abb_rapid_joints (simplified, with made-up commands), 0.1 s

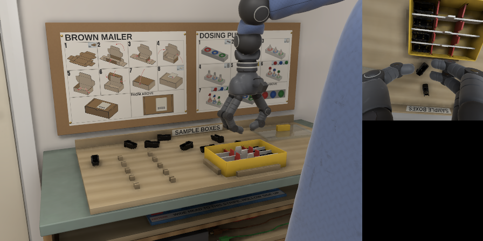R joints 128 34 -119 117 -70 25 81, 672 -155 84, -1 1 -100, 3 100 1, 34, tips 0 -29 159, 15 27 160, -15 27 160. Torso joints 483. Base. Camera -125 426 364, 88 -41 -25, -42 -91 -1
MoveAbsJ [127.7,34.0,-119.0,116.7,-70.4,24.9,80.7], v10, fine, tool0;
g_MoveTo 34.0;
Set_thumb [0.0,-29.3,159.0];
Set_index [15.2,27.2,160.5];
Set_middle [-15.2,27.2,160.4];
Set_torso [483.4];
Set_base [0.0,0.0,0.0];

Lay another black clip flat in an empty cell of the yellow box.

MoveAbsJ [126.5,33.8,-118.4,115.0,-71.1,24.3,88.8], v80, fine, tool0;
Set_thumb [0.0,-30.1,159.0];
Set_index [15.2,27.1,160.4];
Set_middle [-15.2,27.1,160.3];
Set_base [-0.1,0.2,0.0];
